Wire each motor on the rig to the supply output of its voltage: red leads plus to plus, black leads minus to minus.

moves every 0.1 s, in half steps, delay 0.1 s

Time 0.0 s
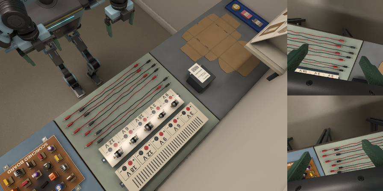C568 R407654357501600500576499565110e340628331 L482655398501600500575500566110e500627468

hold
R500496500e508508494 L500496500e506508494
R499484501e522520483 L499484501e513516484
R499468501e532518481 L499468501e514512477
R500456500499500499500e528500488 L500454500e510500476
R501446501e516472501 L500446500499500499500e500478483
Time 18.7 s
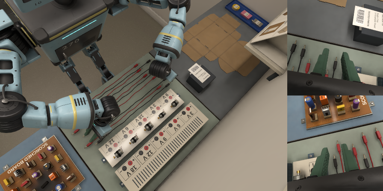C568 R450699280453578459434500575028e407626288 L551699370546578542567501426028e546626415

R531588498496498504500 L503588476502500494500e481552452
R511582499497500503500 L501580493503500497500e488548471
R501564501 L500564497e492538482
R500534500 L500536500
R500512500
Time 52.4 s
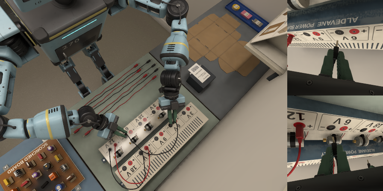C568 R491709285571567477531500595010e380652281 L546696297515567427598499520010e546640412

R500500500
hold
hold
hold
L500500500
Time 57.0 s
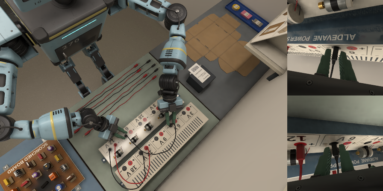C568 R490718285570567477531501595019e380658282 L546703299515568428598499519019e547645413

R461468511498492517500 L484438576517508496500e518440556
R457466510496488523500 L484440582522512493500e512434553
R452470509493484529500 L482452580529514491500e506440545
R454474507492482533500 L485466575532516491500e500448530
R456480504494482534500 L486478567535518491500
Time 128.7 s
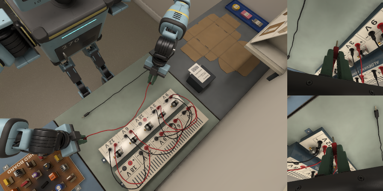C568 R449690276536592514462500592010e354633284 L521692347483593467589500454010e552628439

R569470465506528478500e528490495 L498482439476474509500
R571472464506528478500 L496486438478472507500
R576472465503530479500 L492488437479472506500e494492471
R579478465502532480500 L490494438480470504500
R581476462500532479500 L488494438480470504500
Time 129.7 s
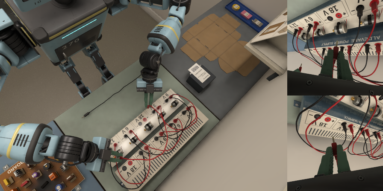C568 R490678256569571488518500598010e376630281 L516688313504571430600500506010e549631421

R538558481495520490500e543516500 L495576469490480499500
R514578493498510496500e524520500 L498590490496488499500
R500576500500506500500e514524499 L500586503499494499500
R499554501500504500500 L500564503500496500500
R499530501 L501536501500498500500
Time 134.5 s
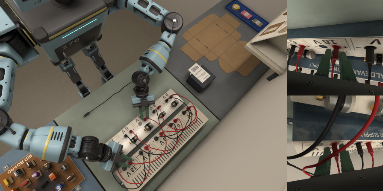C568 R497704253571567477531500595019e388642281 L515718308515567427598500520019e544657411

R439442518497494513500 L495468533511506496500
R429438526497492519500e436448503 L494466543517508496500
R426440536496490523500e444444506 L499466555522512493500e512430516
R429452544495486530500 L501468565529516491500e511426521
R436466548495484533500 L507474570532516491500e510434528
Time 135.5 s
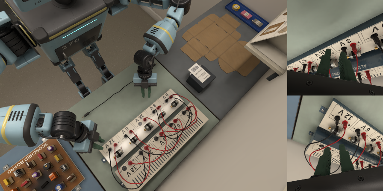C568 R467684272540590482506517598019e369621284 L516705337513590458598483493019e549630422

R466500547494482534500 L516490567533516489500
R466502547494482534500 L516492567533518489500
R467504546494484534500e536470510 L516494567533518489500e498472509
R467508546494484534500e540470512 L514494566533516489500e496472507
R469510547494484534500 L515496564533516489500e495476503
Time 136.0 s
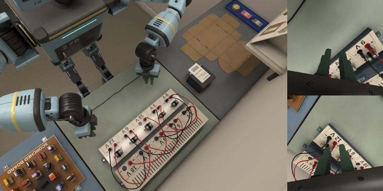C568 R457685285514597480484522596019e375614286 L521703355518597484593478471019e549623426

R469514547494484534500 L514498563533518489500e497486503
R469518544494484534500 L514502563532518488500e497490500
R469522544494484534500 L514506563532516488500e497490497
R470528543495484533500 L514508560533516489500e495492490
R473534543495484533500 L512512559533516489500e495498485
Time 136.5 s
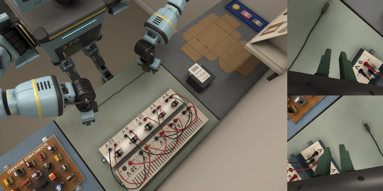C568 R449689297486596474463520591019e388609289 L525702372528596510585480451019e548619427

R471544541494484534500 L512520556533516489500e496504480
R474552541492482533500 L513528554532518488500
R476564540492482533500 L512536553532518491500e501534477
R475572537495484533500 L510540552532516491500e506546478
R477580535495486533500 L512548550532516488500
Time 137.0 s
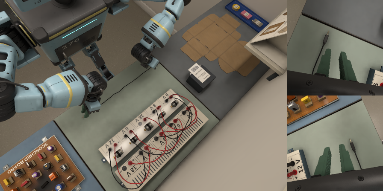C568 R441702308463585464444511582019e408613293 L528708387540586532574490433019e547622422

R481582534495486530500 L510552543529516488500
R486576522496490520500 L506556529519510493500
R494560510498494509500 L502550515508504497500
R497534503e507534498 L500530506503502500500
hold
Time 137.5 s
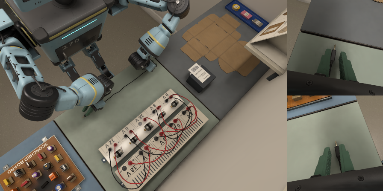C568 R437722315449574456435500576019e426630298 L530722397550574544566500425019e547633414

L499502499
hold
hold
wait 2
R500498500
hold
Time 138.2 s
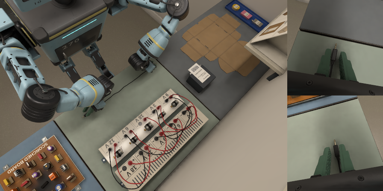C568 R437723315449574456435500576019e426632297 L530724397550574544566500424019e547634414

hold
hold
R499516499 L500512500
R499528499501500499500e495530493 L500524500499500499500e503528500
R500528500e492538491 L500524500e503534503
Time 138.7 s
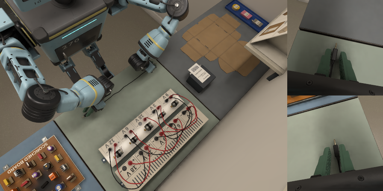C568 R437725315449574456435500576019e426632297 L530725397550574544566500425019e547635414

R500518500e492530491 L500516500e503526505
Le502514504
R499504501
R500504500500500500481 L500502500500500500481
hold
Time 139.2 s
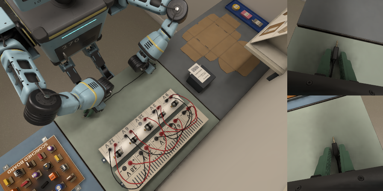C568 R437728315449574456435501576018e424638296 L530728397551574544566499425019e547640415

R500504500
hold
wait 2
R501480499509500492500 L500478497492500509500
R501458496517500481500 L501456493484500518500
R505448486522502475500 L502446480479498524500
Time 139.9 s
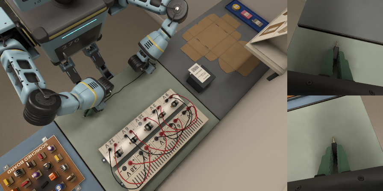C568 R437727315451576458435500576010e423637295 L530726397549576542566500424010e548639417

R507454477524502473500 L501454469476498527500
R511460467525502472500 L503460460475498528500
R513464464525502472500 L506464454475496528500
R515468462525504472500 L505466451473496527500
R516468461524506470500 L502468449473496527500
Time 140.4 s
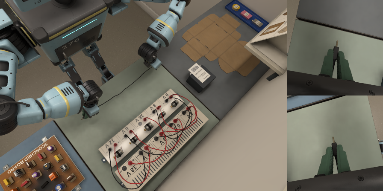C568 R439714309472593477436500577010e397627285 L531714388527593525567500426010e552631435

R516468458522506472500 L502468446473492527500e502494534
R519468458522508472500 L502468443473490527500
R519466458521510470500 L502466440473488524500
R521464458521512470500 L499464441473486524500
R523464456519516472500e442504505 L499462438473484522500
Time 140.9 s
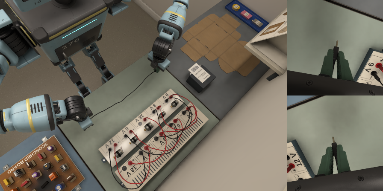C568 R444705297498600499441500581010e373628282 L531705374502600502573500431010e553630444

R523464456518518473500 L500462436474480520500
R524462457515520474500 L499464435476478519500
R528462456513520474500 L494464434474476517500e500500494
R533464454513522474500 L489468431475476516500e499496489
R538466454511524475500 L487470430475474513500e499498486
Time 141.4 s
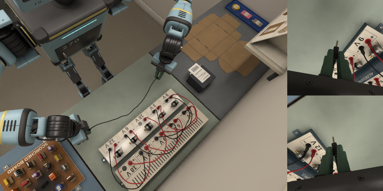C568 R449696287522597512454500589010e361630283 L531696358487597480583500444010e553631444

R541470454510526477500 L481476430477472511500e499500480
R547470453507526477500 L479480430478470510500e497498470
R551472451504526477500 L476486428478470507500e495494463
R552474450503528479500 L473488428479468506500e495498461
R555474450503528481500 L469490430479468506500e491498452
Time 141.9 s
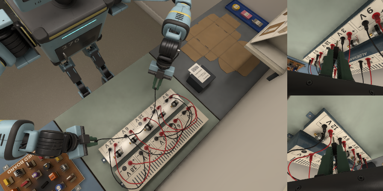C568 R462686272548587511477500597010e361631283 L525689337486587453595500470010e552630437

R558476450502528480500 L467494431480468504500
R561476449499530480500 L467494428480466501500
R559480448500530482500 L466498430482466500500
R561482449499530480500e540492498 L466500430482466500500
R561488449497530482500 L467506428483466498500
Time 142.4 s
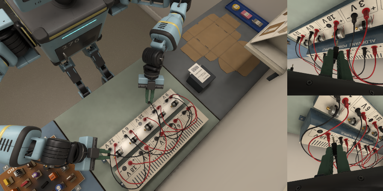C568 R477679259564577497504500600010e368631281 L516687318501577436600499500010e549630422

R556502451496530483500 L469524433483466498500
R548526457496528486500 L472546441484468497500e464548423
R531558474497520492500 L484574464489476498500e473558446
R512578489498510496500 L495592488496486499500e483564471
R500576500499506499500 L503590500500492500500e491562489
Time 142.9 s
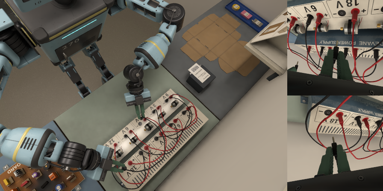C568 R491684247571567479529500596010e380632281 L508697302521567429596500528010e541641402

R499558501 L501568501500496500500e491544492
R499532501500502500500 L500538503
hold
R499500501
hold
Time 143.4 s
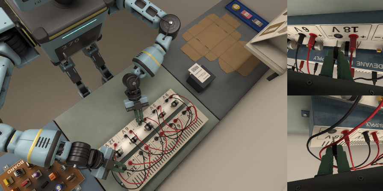C568 R491696247571567477532500595010e382637281 L508711302524567429595500532010e539651401

hold
hold
R500500500
R500506500 L500504500
R500514500 L499512499
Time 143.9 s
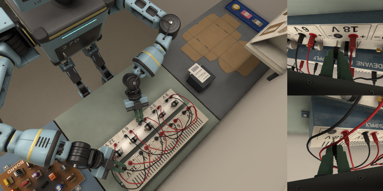C568 R491696247571567477532500595010e381637281 L509711302524567430595500532010e539651401

R501522499 L499522499
R501526499 L500526500
R500528500 L500528500
R500528500 L500528500
R500534500 L500530500
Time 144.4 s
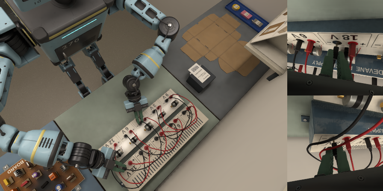C568 R491701247571566476532500595010e382639281 L508716302524567429595500532010e539655400

R500532500 L500530500
R500536500 L500530500
R500540500 L500534500
R500536500
hold
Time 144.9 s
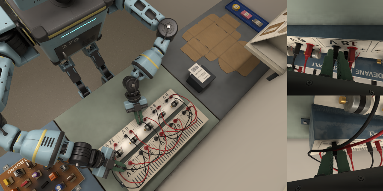C568 R491704247572565476532500595010e383642281 L508718302525564428595500532010e538658401

L500532500
R500536500 L500530500
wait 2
R500518500 L500514500
R500502500 L500500500
R500500500 L500496500
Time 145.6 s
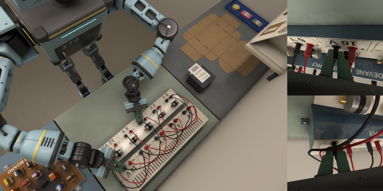C568 R491704247572565476532500595010e382642281 L508718302524565428595500532010e538658401

hold
hold
R499500501500500503510 L500496500500500500510
R499502501500500500509 L500498500500500500509
R499504501500500500500 L499502501
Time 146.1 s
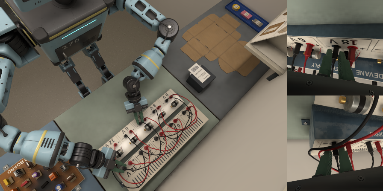C568 R491703247571567476532500595020e383641281 L509718302524567429595500532019e538657401

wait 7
R500502500
hold
hold
R500502500
hold
R496498502 L500500503
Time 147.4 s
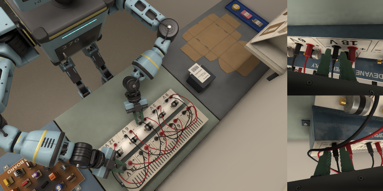C568 R491704247571567476532500595019e383641281 L508718302524567429595500532019e538657401

R481482507 L498490511
R460462512 L493478523
R439442521 L488466535e515476516
R425434527e414464507 L490460545
R421436535 L505452561
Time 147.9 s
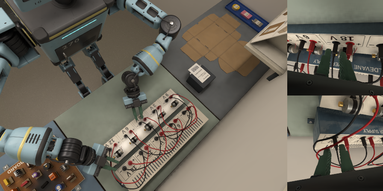C568 R481695250571567476532500595019e373637281 L507713308524567429595500532019e541654403

R426444541 L522446572
R436460545 L538446578e539460580
R445472545 L549448581e537458591
R452484543 L557450580e533460604
R457490542 L560452580e525466610
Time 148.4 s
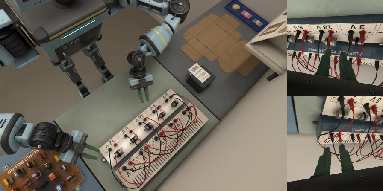C568 R463683261571567476532500595019e351633285 L515699328524567429595500532019e550644421

R463492542 L562452578e516468612
R464494540 L562454578e509472620
R464496540 L563454577e499478622
R466496542 L561456576e490484620
R470496534 L552460565
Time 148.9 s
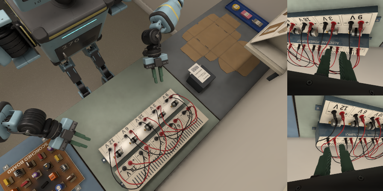C568 R453681273571567476532500595019e339635290 L532686349524567429595500532019e554636453

R476498527 L540470551
R488496513 L524482527
L509496508
hold
hold
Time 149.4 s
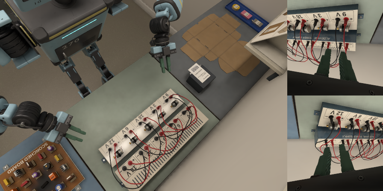C568 R449680277571567476532500595019e333637293 L539680358524567430595500532019e551636470

hold
hold
hold
hold
hold
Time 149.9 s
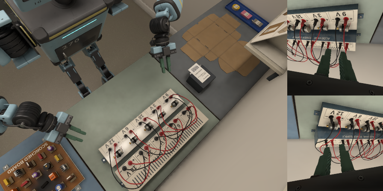C568 R449681277571567476532500595019e333637292 L539680358524567430595500532019e551636470

hold
hold
hold
hold
hold
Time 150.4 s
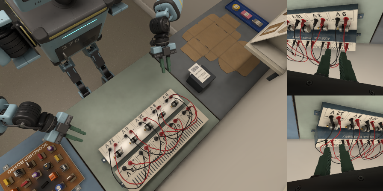C568 R449681277571567476532500595019e333637292 L539680358524567430595500532019e551636470

done
